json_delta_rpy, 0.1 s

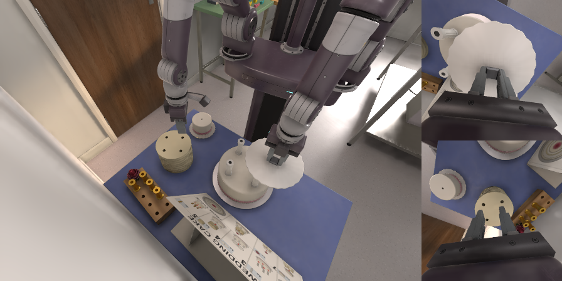R 401 -238 232, 0 0 -100, 88 47 1, 34. L 376 101 233, 1 0 -100, -1 100 0, 27. Base. Camera 760 67 765, -53 -28 -80, -47 88 0

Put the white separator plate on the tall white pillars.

{"left": {"position": {"x": 0.6, "y": -9.6, "z": 0.0}, "grip": 0.00}}
